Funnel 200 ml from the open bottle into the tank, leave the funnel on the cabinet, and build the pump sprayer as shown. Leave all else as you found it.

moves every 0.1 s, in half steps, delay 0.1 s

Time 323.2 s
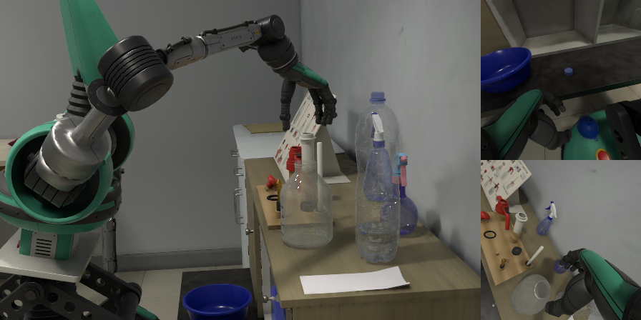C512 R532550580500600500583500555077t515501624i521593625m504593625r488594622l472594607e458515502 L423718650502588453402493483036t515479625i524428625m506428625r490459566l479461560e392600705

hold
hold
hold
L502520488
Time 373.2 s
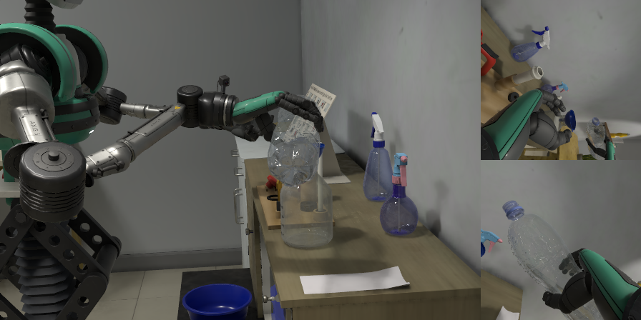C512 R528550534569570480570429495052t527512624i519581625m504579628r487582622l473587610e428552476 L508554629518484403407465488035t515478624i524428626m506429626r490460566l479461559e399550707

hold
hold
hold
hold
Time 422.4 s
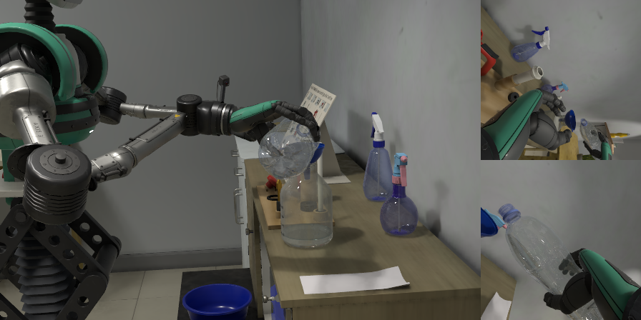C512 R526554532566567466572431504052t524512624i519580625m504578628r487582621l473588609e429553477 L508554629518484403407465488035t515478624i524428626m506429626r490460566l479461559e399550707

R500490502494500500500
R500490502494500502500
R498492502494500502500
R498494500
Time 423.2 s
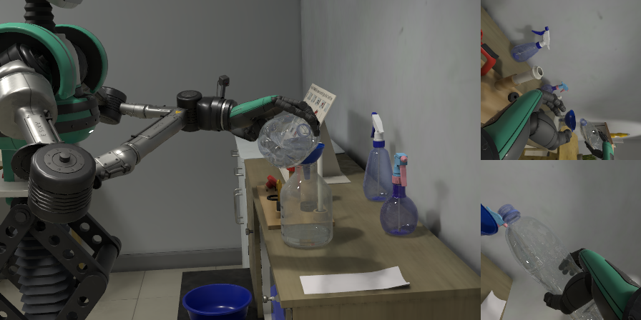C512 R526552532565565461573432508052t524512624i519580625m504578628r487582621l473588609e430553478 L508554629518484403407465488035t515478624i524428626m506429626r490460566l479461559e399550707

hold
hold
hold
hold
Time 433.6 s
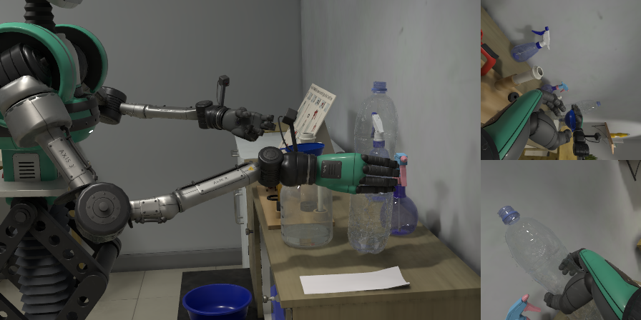C512 R566569551580523556559487421052t524512624i519580625m503577628r487581621l472588609e436575513 L508554629518484403407465488035t515478624i524428626m506429626r490460566l479461559e399550707

hold
hold
hold
hold
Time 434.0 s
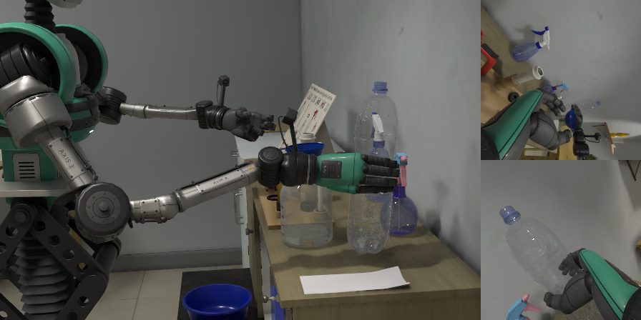C512 R566569551580523556559487421051t524512624i519579625m503577628r487581621l473587610e436575513 L508554629518484403407465488035t515478624i524428626m506429626r490460566l479461559e399550707

hold
hold
hold
hold
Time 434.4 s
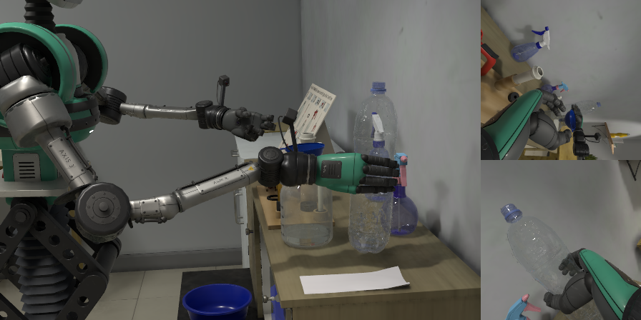C512 R566569551580523556559487421051t524512624i519579624m503577628r487581621l473587610e436575513 L508554629518484403407465488035t515478624i524428626m506429626r490460566l479461559e399550707

hold
hold
hold
hold
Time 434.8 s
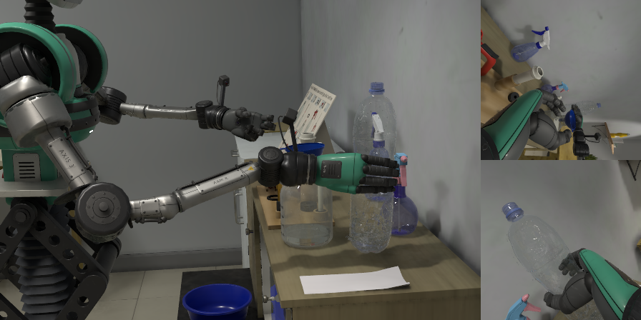C512 R566569551580523556559487421051t524512624i519579624m503577628r487581621l473587610e436575513 L508554629518484403407465488035t515478624i524428626m506429626r490460566l479461559e399550707

hold
hold
hold
hold
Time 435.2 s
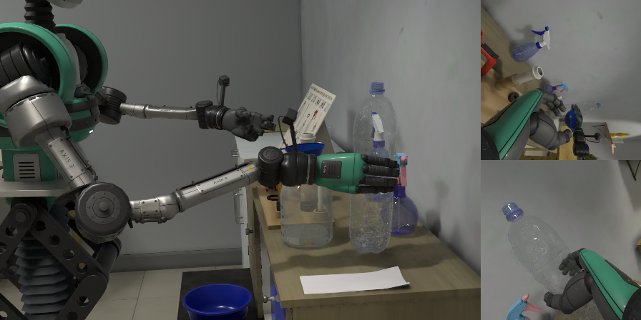C512 R566569551580523556559487421051t524512624i519579624m503577628r487581621l473587610e436575513 L508554629518484403407465488035t515478624i524428626m506429626r490460566l479461559e399550707

hold
hold
hold
hold
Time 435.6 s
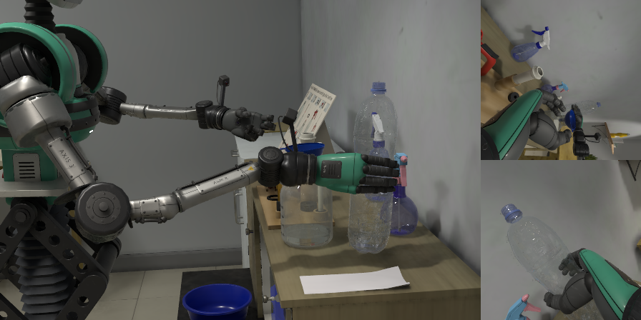C512 R566569551580523556559487421051t524512624i519579624m503576628r487580621l473588610e436575513 L508554629518484403407465488035t515478624i524428626m506429626r490460566l479461559e399550707

hold
hold
hold
hold
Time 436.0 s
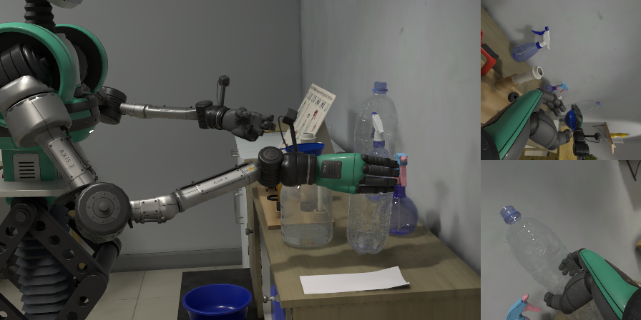C512 R566569551580523556559487421051t524512624i519579624m503576628r487580621l473588610e436575513 L508554629518484403407465488035t515478624i524428626m506429626r490460566l479461559e399550707

hold
hold
hold
hold
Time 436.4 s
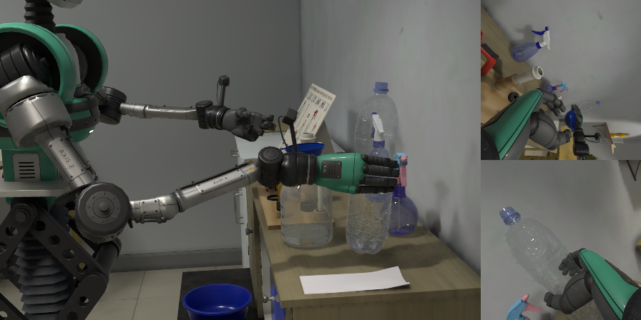C512 R566569551580523556559487421051t524512624i519579624m503576628r487580621l472588610e436575513 L508554629518484403407465488035t515478624i524428626m506429626r490460566l479461559e399550707

hold
Rt499545486l500501500
hold
hold
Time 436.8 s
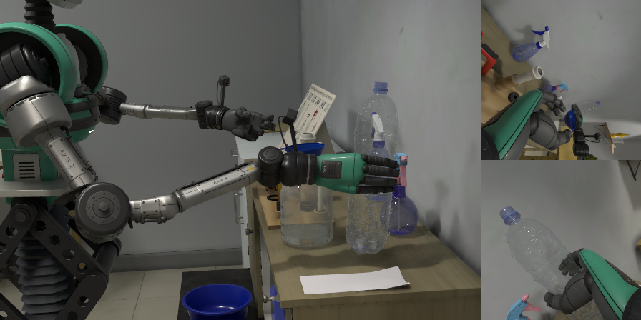C512 R566569551580523556559487421050t524513624i519579624m503576628r487580621l473588610e436575513 L508554629518484403407465488035t515478624i524428626m506429626r490460566l479461559e399550707

Rt498542488r500495500l500498501
hold
hold
hold
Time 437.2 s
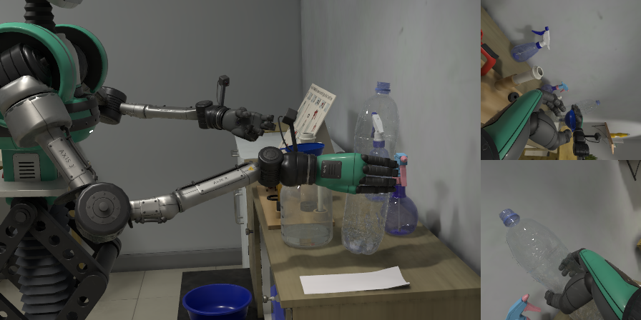C512 R566569551580523556559487421046t524515623i519578624m504573628r487578621l472590609e436575513 L508554629518484403407465488035t515478624i524428626m506429626r490460566l479461559e399550707

Rr500495499l501497501
hold
hold
hold
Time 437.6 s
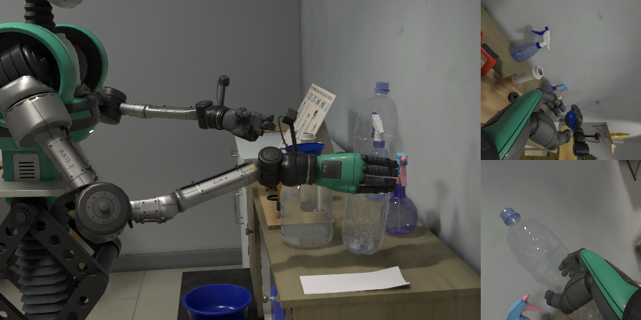C512 R566569551580523556559487421045t525516623i519578624m504573628r487577621l473589609e436575513 L508554629518484403407465488035t515478624i524428626m506429626r490460566l479461559e399550707

hold
hold
hold
hold
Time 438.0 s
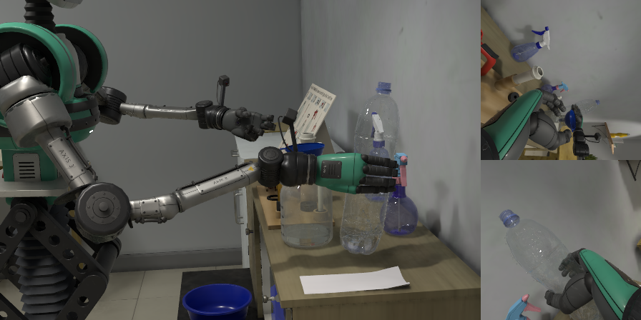C512 R566569551580523556559487421045t525516623i519578624m504572628r487577621l473589609e436575513 L508554629518484403407465488035t515478624i524428626m506429626r490460566l479461559e399550707

hold
hold
hold
hold
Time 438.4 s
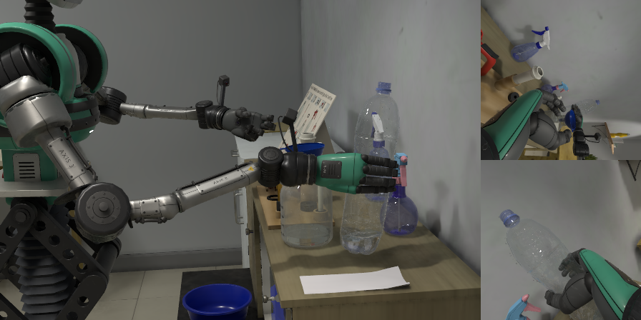C512 R566569551580523556559487421045t525516623i519578624m504572628r487577621l473589609e436575513 L508554629518484403407465488035t515478624i524428626m506429626r490460566l479461559e399550707

hold
hold
hold
hold
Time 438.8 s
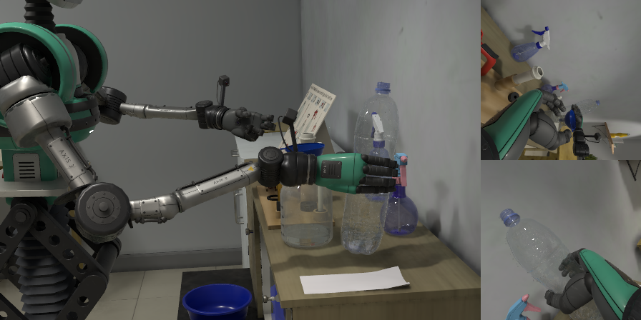C512 R566569551580523556559487421044t525516623i519578624m504572628r487577621l473589609e436575513 L508554629518484403407465488035t515478624i524428626m506429626r490460566l479461559e399550707

hold
hold
hold
hold
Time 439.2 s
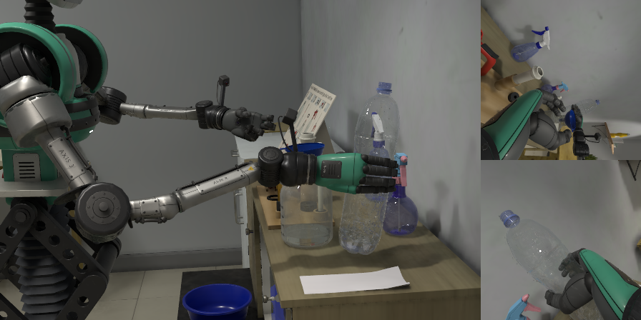C512 R566569551580523556559487421044t524516623i519578624m504571628r487576621l473590609e436575513 L508554629518484403407465488035t515478624i524428626m506429626r490460566l479461559e399550707

hold
hold
hold
hold
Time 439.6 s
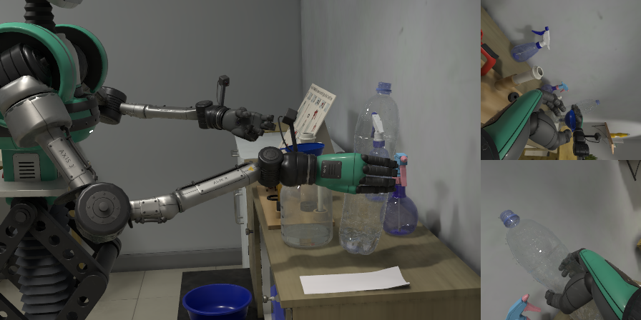C512 R566569551580523556559487421043t524516623i519578624m504571628r487576621l473590609e436575513 L508554629518484403407465488035t515478624i524428626m506429626r490460566l479461559e399550707

hold
hold
hold
hold
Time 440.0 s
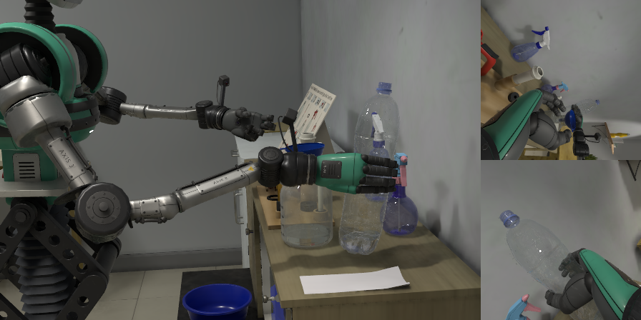C512 R566569551580523556559487421043t524516623i519578624m504571628r487576621l473590609e436575513 L508554629518484403407465488035t515478624i524428626m506429626r490460566l479461559e399550707

hold
hold
hold
hold
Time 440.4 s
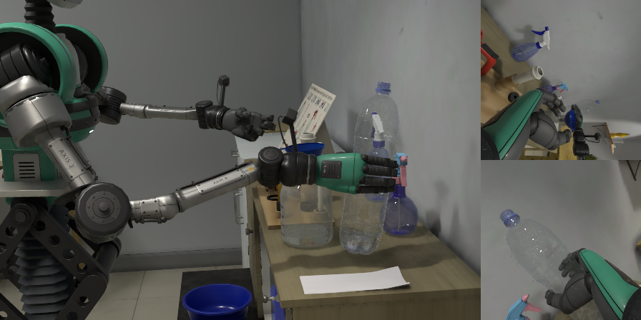C512 R566569551580523556559487421043t524516623i519578624m504571628r487576621l473590609e436575513 L508554629518484403407465488035t515478624i524428626m506429626r490460566l479461559e399550707

hold
hold
hold
hold
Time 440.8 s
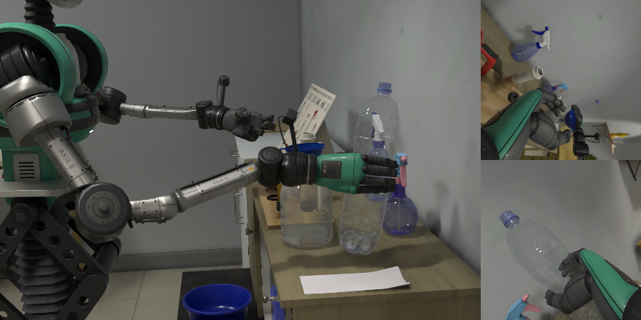C512 R566569551580523556559487421043t524516623i519578624m504571628r487576621l473590609e436575513 L508554629518484403407465488035t515478624i524428626m506429626r490460566l479461559e399550707

hold
hold
hold
hold
